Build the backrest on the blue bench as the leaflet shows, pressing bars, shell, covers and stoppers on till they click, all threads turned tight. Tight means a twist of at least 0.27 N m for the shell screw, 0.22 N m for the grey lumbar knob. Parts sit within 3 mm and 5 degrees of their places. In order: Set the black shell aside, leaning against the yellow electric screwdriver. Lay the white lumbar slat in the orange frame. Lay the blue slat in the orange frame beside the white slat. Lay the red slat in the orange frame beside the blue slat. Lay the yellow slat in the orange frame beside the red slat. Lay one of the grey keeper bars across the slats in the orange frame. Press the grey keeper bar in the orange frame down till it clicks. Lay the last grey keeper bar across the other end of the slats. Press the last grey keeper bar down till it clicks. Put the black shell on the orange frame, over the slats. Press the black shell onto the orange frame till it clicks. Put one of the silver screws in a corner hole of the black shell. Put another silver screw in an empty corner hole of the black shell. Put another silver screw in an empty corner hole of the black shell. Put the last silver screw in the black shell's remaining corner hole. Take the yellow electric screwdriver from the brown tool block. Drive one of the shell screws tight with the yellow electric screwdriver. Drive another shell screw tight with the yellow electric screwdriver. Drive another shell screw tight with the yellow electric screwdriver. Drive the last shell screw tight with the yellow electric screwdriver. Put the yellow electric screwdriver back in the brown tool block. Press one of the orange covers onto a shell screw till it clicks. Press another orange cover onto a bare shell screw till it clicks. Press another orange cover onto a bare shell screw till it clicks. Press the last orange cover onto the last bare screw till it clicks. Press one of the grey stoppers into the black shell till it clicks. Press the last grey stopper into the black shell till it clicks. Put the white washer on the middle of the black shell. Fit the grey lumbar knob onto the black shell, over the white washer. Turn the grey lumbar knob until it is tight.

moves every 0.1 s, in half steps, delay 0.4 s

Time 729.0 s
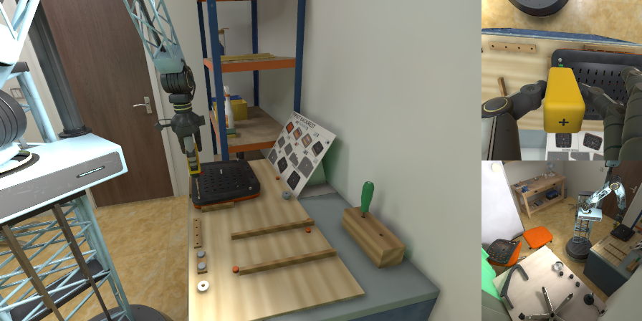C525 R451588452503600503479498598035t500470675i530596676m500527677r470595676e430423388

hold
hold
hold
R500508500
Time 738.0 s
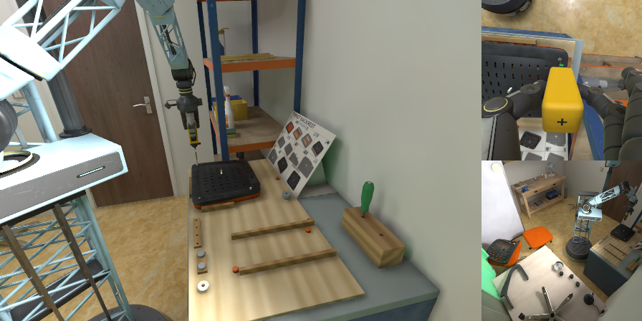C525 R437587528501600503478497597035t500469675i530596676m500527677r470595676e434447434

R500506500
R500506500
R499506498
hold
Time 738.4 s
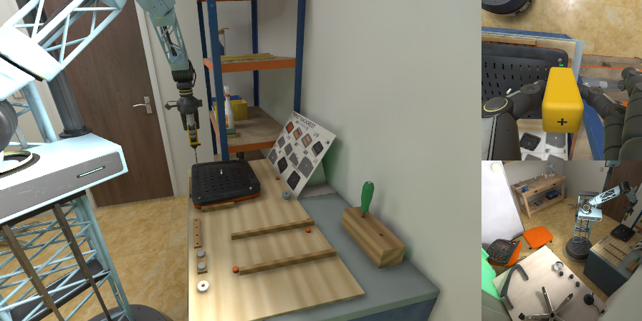C525 R437589528500600503478497597035t500469675i530596676m500527677r470595676e434448435

hold
R500506500
R500508500
hold
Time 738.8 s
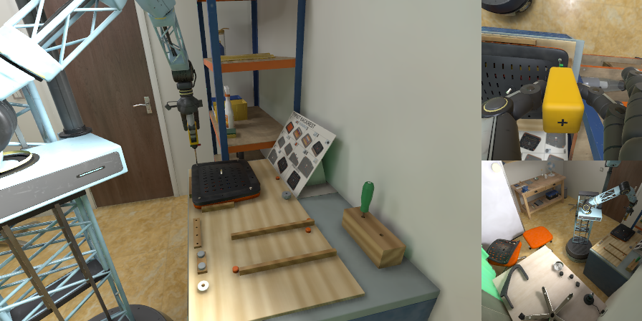C525 R437589528501600503478497597035t500469675i530596676m500527677r470595676e434448435

hold
hold
hold
R499508498
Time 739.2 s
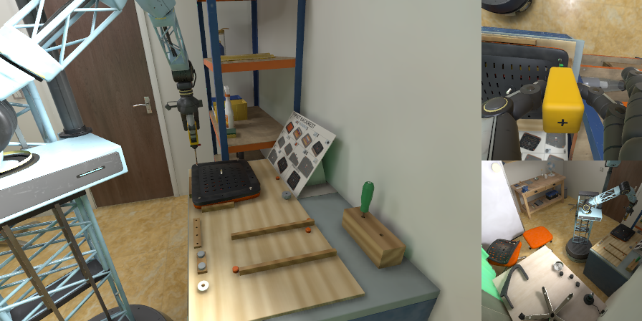C525 R437589528501600503478497597035t500469675i530596676m500527677r470595676e434448435

hold
hold
R500508500
hold
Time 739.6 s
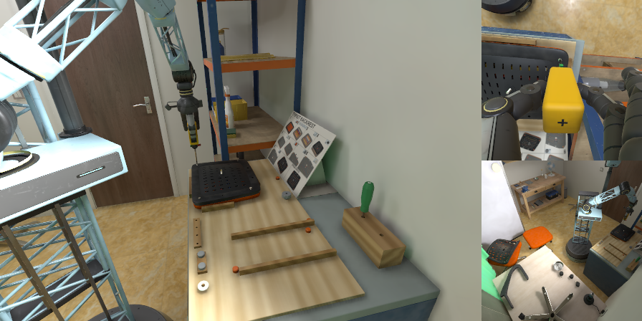C525 R437589528501600503478497597035t500469675i530596676m500527677r470595676e434448435

hold
hold
R497508499
hold
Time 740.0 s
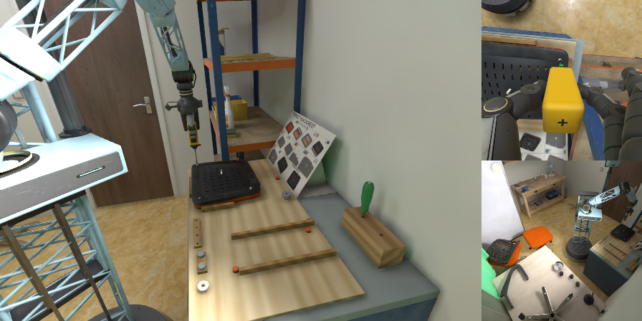C525 R437589528501600503478497597035t500469675i530596676m500527677r470595676e434448435

R500508500
R500508500
hold
R499508498501500502500
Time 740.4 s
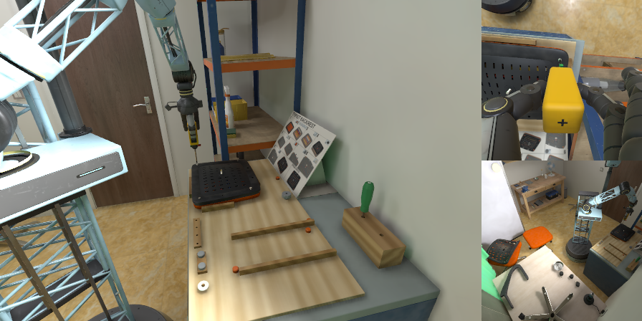C525 R437589528501600503478497597035t500469675i530596676m500527677r470595676e434448435

hold
R500508500
hold
hold
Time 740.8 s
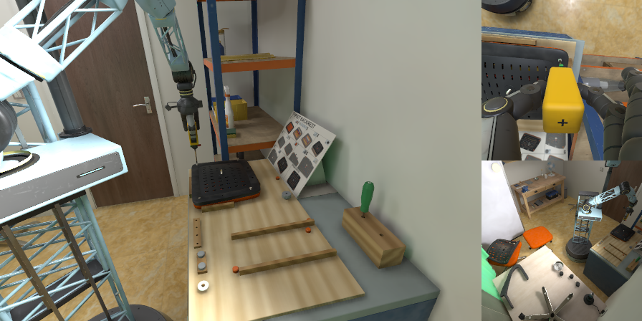C525 R437589528501600503478497597035t500469675i530596676m500527677r470595676e434448435

R499510498
hold
R500508500
hold
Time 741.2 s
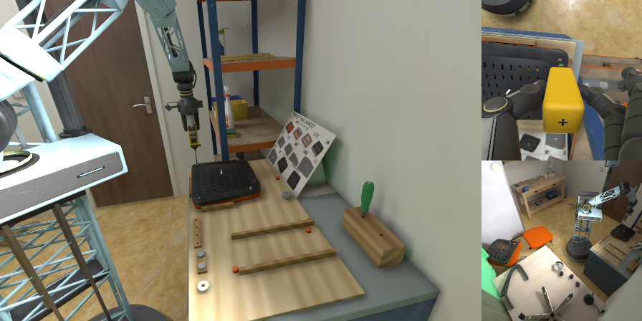C525 R437590528500600503478497597035t500469675i530596676m500527677r470595676e435448435

hold
hold
hold
R499508498
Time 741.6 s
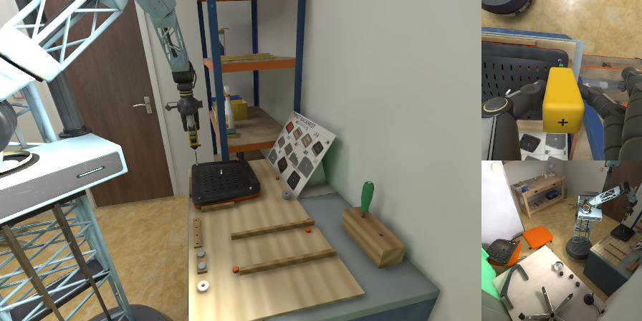C525 R437590528500600503478497597035t500469675i530596676m500527677r470595676e435448435

hold
hold
R500508500
hold
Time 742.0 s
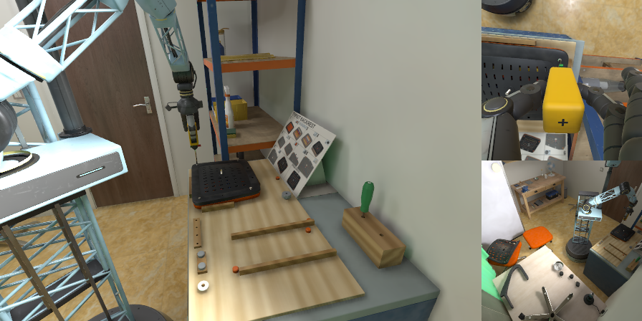C525 R437590528500600503478497597035t500469675i530596676m500527677r470595676e435449435

hold
hold
R498508501
hold
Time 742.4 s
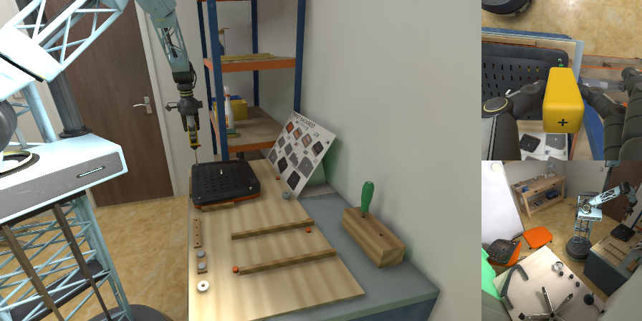C525 R437590528500600503478497597035t500469675i530596676m500527677r470595676e435449435

hold
hold
hold
R499508498
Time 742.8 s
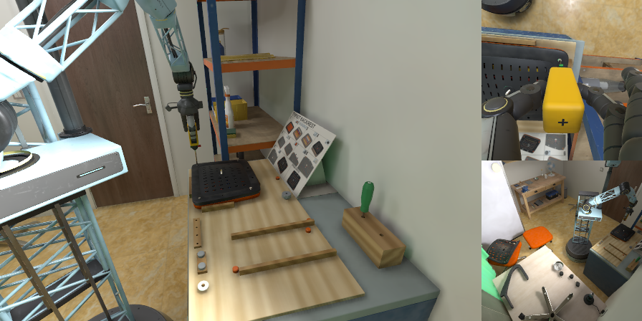C525 R437590528500600503478497597035t500469675i530596676m500527677r470595676e435449436

hold
hold
R500508500
hold
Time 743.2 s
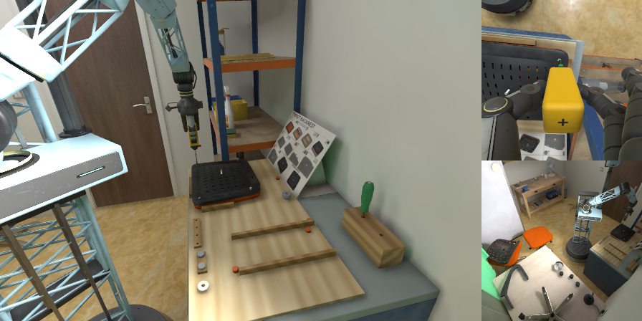C525 R437590528500600503477497597035t500469675i530596676m500527677r470595676e435449436

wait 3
R500504500500498500500
R500498500500490500500
R500490500
R499482498
R499474498t500532487i500499500m500451473
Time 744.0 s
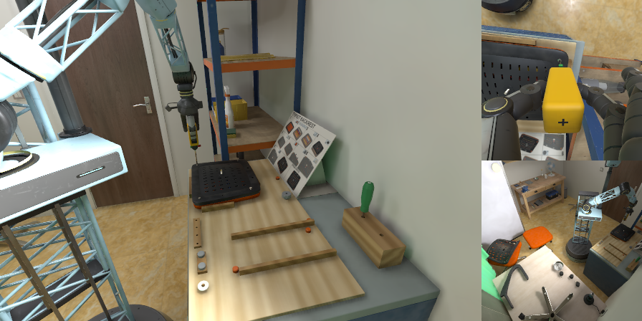C525 R437590528500600503476497597035t500469675i530596676m500527677r470595676e435449436

R502466499500500500500
R514464501500494500500
R531462505500484500500
R558474507500470500500
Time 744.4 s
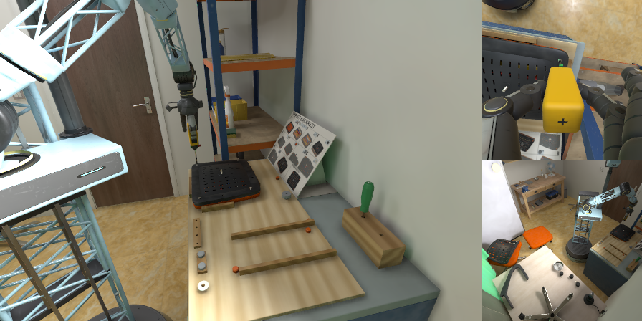C525 R437590528500600503471497596035t500469675i530596676m500527677r470595676e436449435

R578492510500456500500
R591506511500444500500
R590506514500438500500
R586504512500436500500
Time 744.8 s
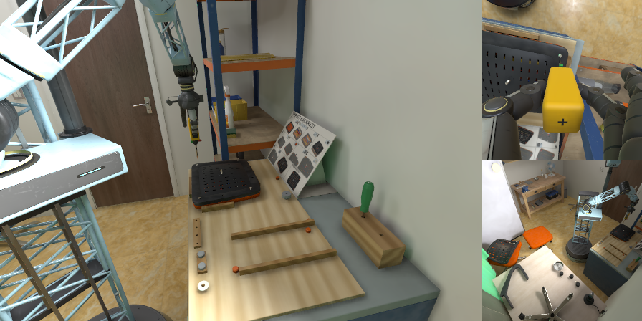C525 R440583528500600503466497594035t500469675i530595676m500527677r470595676e436447432

R583504511500436500500
R584506513500438500500
R586506512501438497500
R583506511502442499500
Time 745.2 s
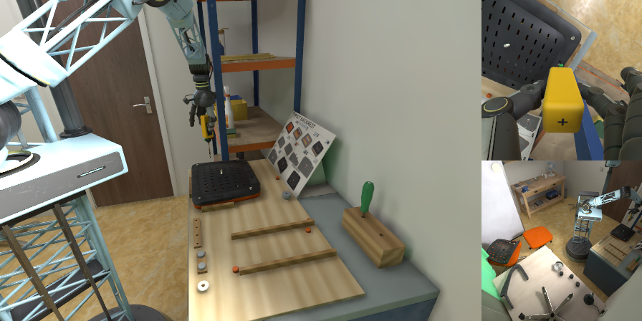C525 R457582530498600503435497576035t500469675i530595676m500527677r470595676e447456428

R581508510502450499500
R568516508502462499500
R551522507501474497500
R525516504
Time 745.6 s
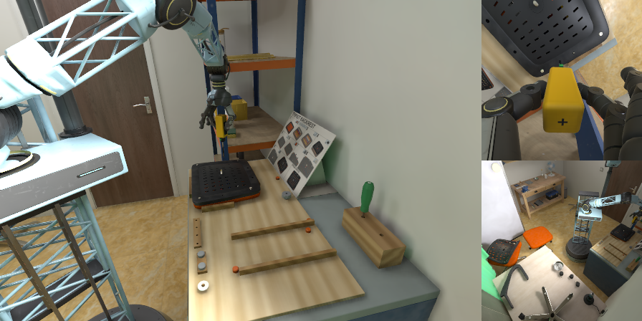C525 R474584533497600502408497540035t500469675i530595676m500527677r470595676e456469427

R508504502502496499500
hold
hold
hold
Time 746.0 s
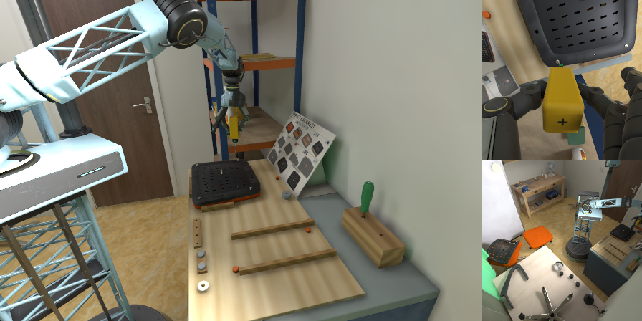C525 R488586534496600501401496513035t500469675i530595676m500527677r470595676e461479428

R497496502499498498500
R494494506499494498500
R494496506
R498500501
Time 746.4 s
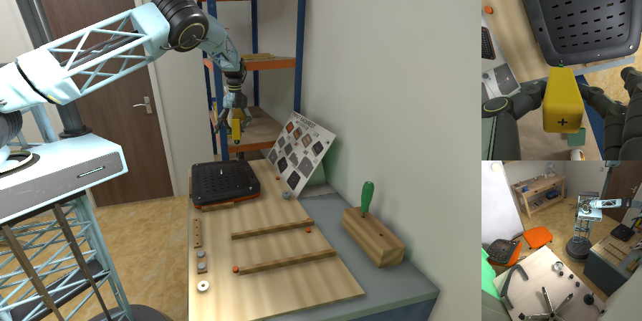C525 R490588534497600502401497510035t500469675i530595676m500527677r470595676e461480429

R501504497e505508497
R501504497
R499504498
R499504498
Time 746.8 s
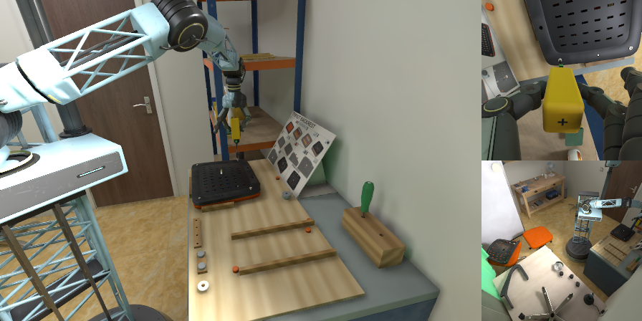C525 R489588535497600501400497507035t500469675i530595676m500527677r470595676e461480430

R499506498
R500508500
hold
hold
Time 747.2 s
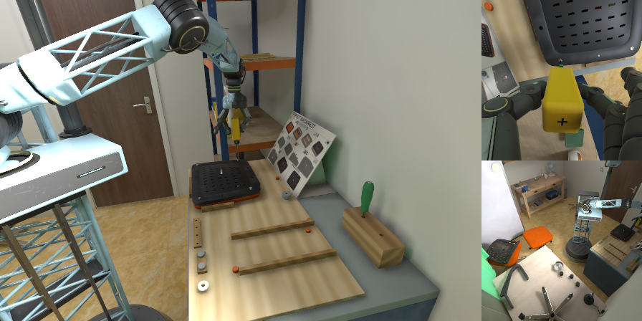C525 R489589535497600501400497507035t500469675i530595676m500527677r470595676e462482429

R499508498
hold
hold
hold
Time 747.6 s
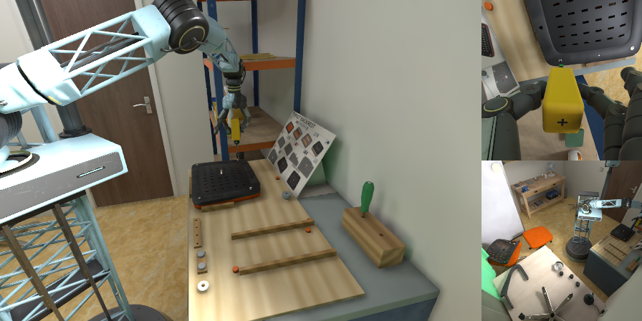C525 R489589535497600501400497507035t500469675i530595676m500527677r470595676e462482429

R499508498
hold
R499510498
hold
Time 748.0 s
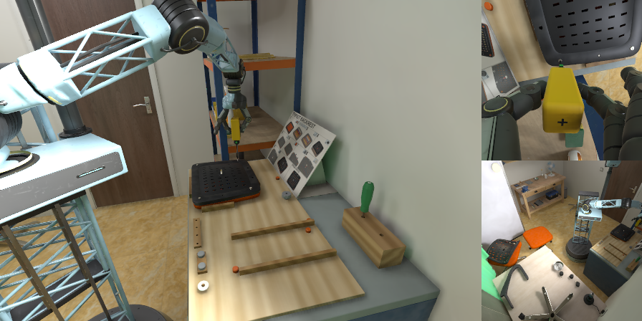C525 R489589535497600501400497507035t500469675i530595676m500527677r470595676e462482429

hold
hold
hold
hold
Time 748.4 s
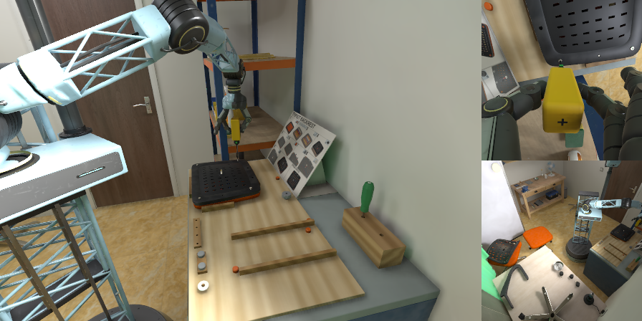C525 R489589535498600501400497507035t500469675i530595676m500527677r470595676e462482429

hold
hold
hold
R498510501
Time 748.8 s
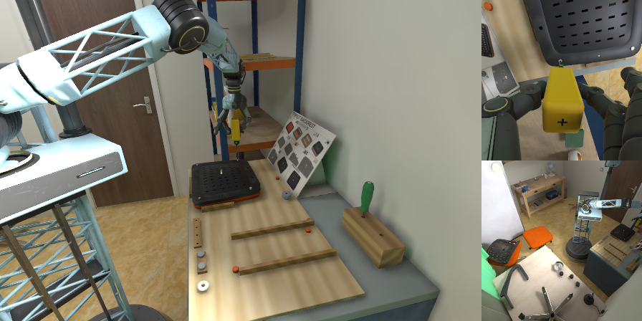C525 R489589535498600501400497507035t500469675i530595676m500527677r470595676e462482429

hold
hold
hold
hold
